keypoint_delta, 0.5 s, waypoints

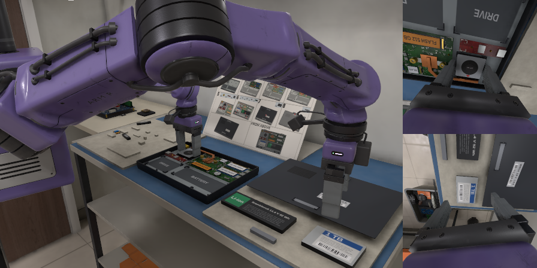R 242 329 516, 0 100 0, 52 0 86, 94. L -60 415 972, 0 100 0, -70 0 72, 65. Base. Camera 445, -2 35 94, 100 4 0

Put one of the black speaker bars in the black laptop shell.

R500500500500499500500500500 L477459538495499493508499507 B500500500
